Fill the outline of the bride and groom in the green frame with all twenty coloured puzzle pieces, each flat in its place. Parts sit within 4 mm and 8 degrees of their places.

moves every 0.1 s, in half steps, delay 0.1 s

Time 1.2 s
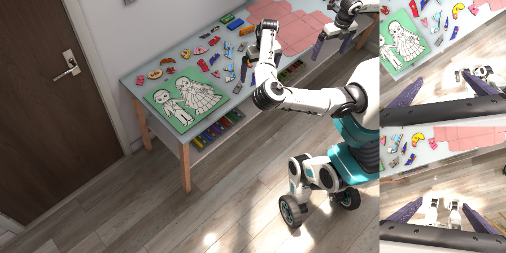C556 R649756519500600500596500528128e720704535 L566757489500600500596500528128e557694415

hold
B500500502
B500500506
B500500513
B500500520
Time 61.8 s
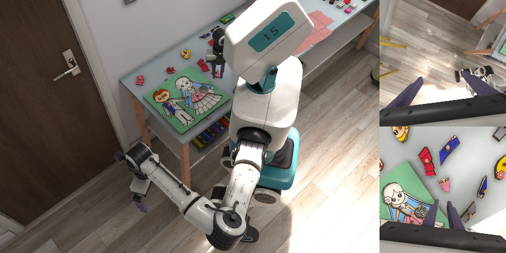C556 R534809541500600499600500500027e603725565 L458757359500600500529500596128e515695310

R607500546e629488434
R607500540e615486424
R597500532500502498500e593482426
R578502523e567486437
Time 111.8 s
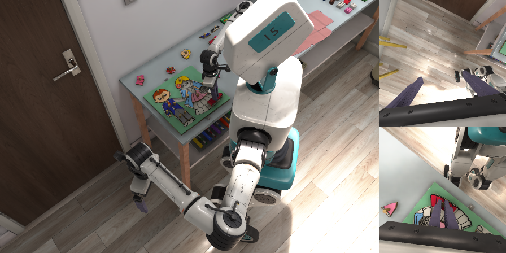C556 R525812505517598494467500406010e559732567 L458757359500600500529500596128e515695310

R498502500
R498504500500498500500
R498506500
R500508500
R500510500
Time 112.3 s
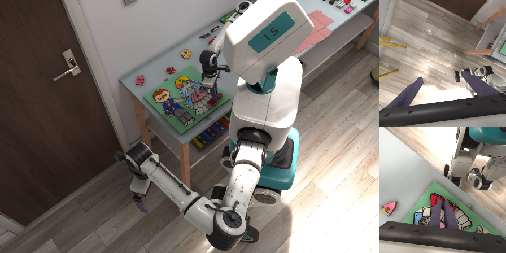C556 R524814505517598494467500405010e559733567 L458757359500600500529500596128e515695310

R500510500
R502510500
R502508500
hold
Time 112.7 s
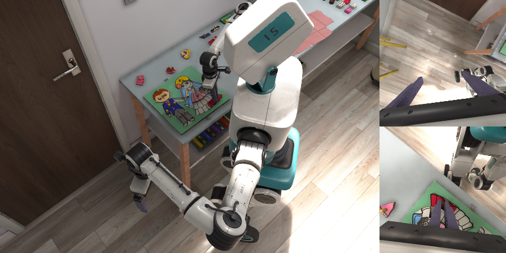C556 R524815505517598494467500405010e559734567 L458757359500600500529500596128e515695310

hold
R500502500500500500517
hold
hold
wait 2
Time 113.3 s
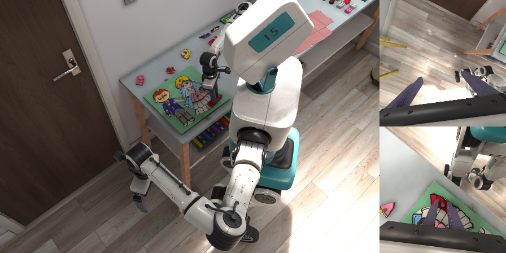C556 R524816506517598494467500405027e559734567 L458757359500600500529500596128e515695310

hold
R500496500
R500490500
R500480502
R502470502
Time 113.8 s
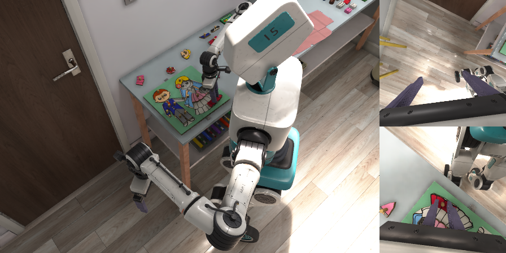C556 R524813506517598494467500405027e559733567 L458757359500600500529500596128e515695310

R506470508
R514480520500498500500
R529492543500496500500
R547498569500492500500
